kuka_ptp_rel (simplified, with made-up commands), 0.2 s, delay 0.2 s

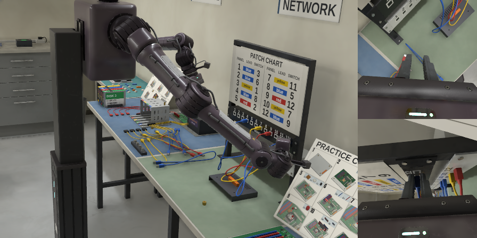R joints 35 45 -58 32 8 73 150, 617 -394 235, 67 75 0, 0 0 -100, 11. L joints 55 37 -63 107 -74 -29 93, 488 45 287, 28 -32 -90, -76 -64 -1, 23. Torso joints 923. Base. Camera -369 -1571 805, 40 86 -31, 91 -41 4

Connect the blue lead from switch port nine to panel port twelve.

R: PTP_REL {A1 1.33, A2 -1.38, A3 -0.60, A4 -2.78, A5 -0.60, A6 1.08, A7 -0.31}
R: GRIP(0.0)
L: PTP_REL {A1 0.05, A2 -0.11, A3 -0.03, A4 -0.24, A5 0.03, A6 0.04, A7 -0.11}
SET_base({forward -0.3, left 0.1, turn_left -0.04})
